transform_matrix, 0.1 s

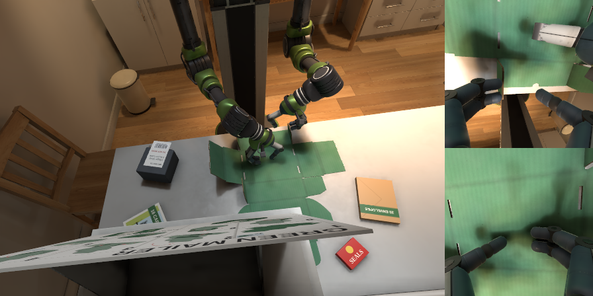R 510 39 7, 20 12 -97, 6 -99 -11, 34, tips 0 -26 130, 12 25 130, -12 25 130. L 410 118 75, 2 -21 -98, 4 -98 21, 48, tips 0 33 130, 12 -32 131, -12 -32 131. Base. Camera 965 -42 806, -55 -9 -83, 3 99 -12
right matrix: 0.978 0.063 0.197 0.510 0.041 -0.992 0.117 0.039 0.202 -0.106 -0.974 0.007; gripper: 0.034; thumb: 0.000 -0.026 0.130; index: 0.012 0.025 0.130; middle: -0.012 0.025 0.130
left matrix: 0.999 0.040 0.016 0.410 0.042 -0.976 -0.212 0.118 0.008 0.213 -0.977 0.075; gripper: 0.048; thumb: 0.000 0.033 0.130; index: 0.012 -0.032 0.131; middle: -0.012 -0.032 0.131
base: 0.000 0.000 0.000

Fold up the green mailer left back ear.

right matrix: 0.978 0.066 0.198 0.509 0.041 -0.991 0.128 0.038 0.205 -0.117 -0.972 -0.004; gripper: 0.044; index: 0.012 0.026 0.131; middle: -0.012 0.043 0.139
left matrix: 0.999 0.039 0.011 0.410 0.041 -0.977 -0.208 0.142 0.002 0.208 -0.978 0.088; gripper: 0.049; index: 0.012 -0.032 0.132; middle: -0.012 -0.033 0.131
